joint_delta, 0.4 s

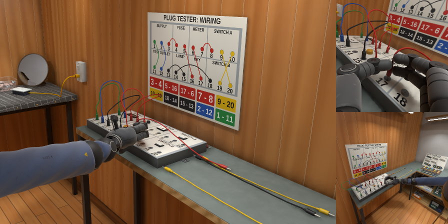R joints 8 29 -43 93 -3 8 103, 754 2 85, 71 70 -8, 70 -68 22, 0, tips 0 -11 159, 15 12 158, -15 11 162. Torso joints 929. Base. Camera 244 -1148 546, 47 83 -30, 87 -49 1

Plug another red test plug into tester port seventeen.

R499497499491501507497500t500511493i500495497m500488493 B500500500
